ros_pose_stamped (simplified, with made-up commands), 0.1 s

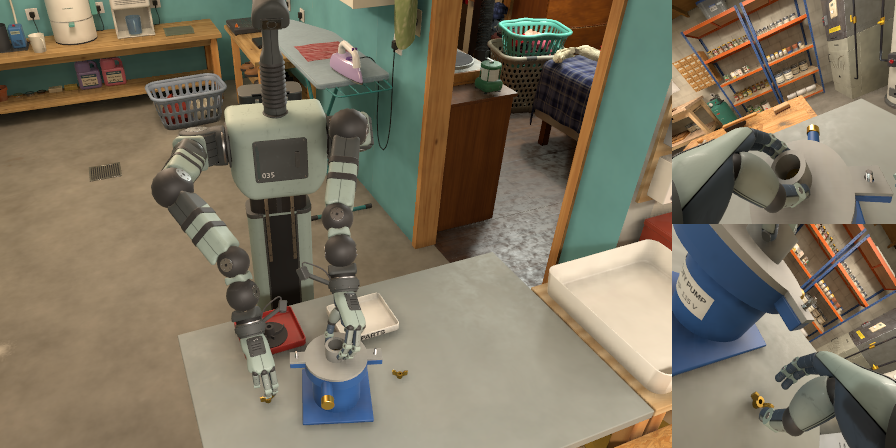R 672 -107 50, 7 1 -100, 99 16 7, 34, tips 13 16 104, 20 63 105, 5 63 105, -8 34 55. L 693 40 153, 23 -38 -90, -91 -42 -5, 36, tips 14 -15 105, 20 -63 105, 5 -64 105, -8 -36 46. Base. Camera 1525 -114 1043, -81 15 -57, 19 98 -1
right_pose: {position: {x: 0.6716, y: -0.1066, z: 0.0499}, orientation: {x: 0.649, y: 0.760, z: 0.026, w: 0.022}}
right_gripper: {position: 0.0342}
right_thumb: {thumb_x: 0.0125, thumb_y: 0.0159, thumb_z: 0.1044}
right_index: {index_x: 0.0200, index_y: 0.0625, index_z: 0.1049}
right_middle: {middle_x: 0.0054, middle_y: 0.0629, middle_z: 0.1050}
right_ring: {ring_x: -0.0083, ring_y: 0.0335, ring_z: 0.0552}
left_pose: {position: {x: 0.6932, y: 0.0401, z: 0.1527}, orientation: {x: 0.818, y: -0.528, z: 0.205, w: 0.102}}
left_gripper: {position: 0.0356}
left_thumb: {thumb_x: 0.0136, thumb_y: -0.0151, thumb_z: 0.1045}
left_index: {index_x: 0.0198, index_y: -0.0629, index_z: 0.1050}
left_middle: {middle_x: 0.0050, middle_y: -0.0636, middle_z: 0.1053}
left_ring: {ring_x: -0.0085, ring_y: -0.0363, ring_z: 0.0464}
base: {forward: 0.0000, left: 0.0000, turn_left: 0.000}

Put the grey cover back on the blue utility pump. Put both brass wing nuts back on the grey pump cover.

right_pose: {position: {x: 0.6715, y: -0.1067, z: 0.0499}, orientation: {x: 0.649, y: 0.760, z: 0.027, w: 0.022}}
right_gripper: {position: 0.0341}
right_thumb: {thumb_x: 0.0124, thumb_y: 0.0160, thumb_z: 0.1044}
right_index: {index_x: 0.0201, index_y: 0.0624, index_z: 0.1049}
right_middle: {middle_x: 0.0053, middle_y: 0.0630, middle_z: 0.1050}
right_ring: {ring_x: -0.0083, ring_y: 0.0336, ring_z: 0.0548}
left_pose: {position: {x: 0.6923, y: 0.0401, z: 0.1523}, orientation: {x: 0.818, y: -0.528, z: 0.204, w: 0.102}}
left_gripper: {position: 0.0222}
left_thumb: {thumb_x: 0.0135, thumb_y: -0.0185, thumb_z: 0.1040}
left_index: {index_x: 0.0196, index_y: -0.0611, index_z: 0.1043}
left_middle: {middle_x: 0.0050, middle_y: -0.0621, middle_z: 0.1048}
left_ring: {ring_x: -0.0084, ring_y: -0.0364, ring_z: 0.0463}
